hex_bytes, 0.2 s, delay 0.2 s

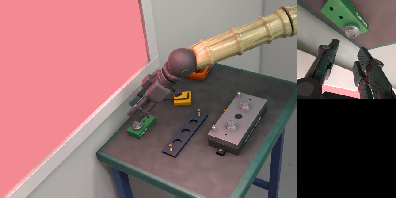R -150 841 1005, -69 72 5, -7 0 -100, 39. Camera 1746, -8 62 78, 99 13 0

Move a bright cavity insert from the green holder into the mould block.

8547F38B8801800801A78
